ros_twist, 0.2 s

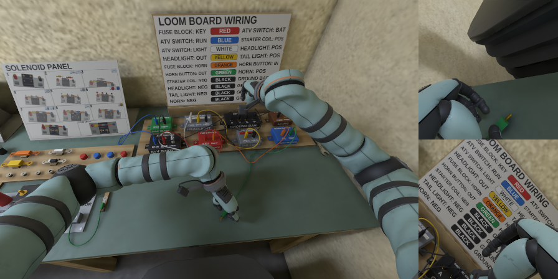R 559 -163 224, 34 3 -94, 94 8 34, 12, tips 13 22 104, 13 57 105, 5 37 63. L 290 -74 21, 0 0 -100, 68 73 0, 10, tips 15 -23 91, 15 -56 92, 5 -36 62. Base. Head -5 43. Camera 121 -9 546, 66 -6 -74, -9 -100 1

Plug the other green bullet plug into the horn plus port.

right_twist: {linear: {x: 0.000, y: 0.002, z: 0.000}, angular: {x: 0.00, y: 0.00, z: 0.00}}
right_gripper: {position: 0.013}
right_thumb: {thumb_x: 0.000, thumb_y: 0.000, thumb_z: 0.000}
right_index: {index_x: 0.000, index_y: 0.000, index_z: 0.000}
right_middle: {middle_x: 0.000, middle_y: 0.000, middle_z: 0.000}
left_twist: {linear: {x: -0.006, y: 0.007, z: -0.067}, angular: {x: 0.00, y: 0.00, z: 0.00}}
left_gripper: {position: 0.011}
left_thumb: {thumb_x: 0.000, thumb_y: 0.000, thumb_z: 0.000}
left_index: {index_x: 0.000, index_y: 0.000, index_z: 0.000}
left_middle: {middle_x: 0.000, middle_y: 0.000, middle_z: 0.000}
cmd_vel: {linear: {x: 0.000, y: 0.000}, angular: {z: 0.00}}
head: {pan: 0.00, tilt: 0.00}
